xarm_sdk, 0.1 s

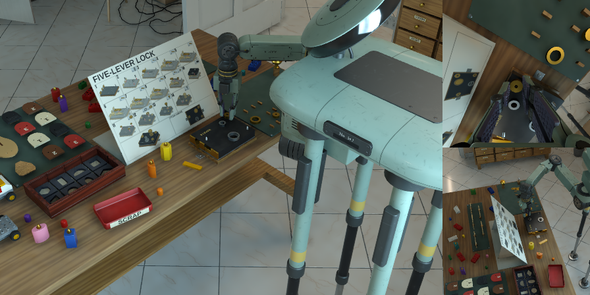R 612 -86 869, 0 0 -100, -87 -49 0, 23. Base. Camera -488 1015 1960, 56 -54 -63, -70 -71 0
arm.set_servo_cartesian([611.8, -86.3, 868.6, -180.0, 0.3, -60.7])
arm.set_gripper_position(161)
base.move(0.0, 0.0, 0.0)

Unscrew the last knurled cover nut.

arm.set_servo_cartesian([612.6, -87.0, 868.5, -179.9, -0.2, -34.2])
arm.set_gripper_position(97)
base.move(0.0, -0.1, 0.0)
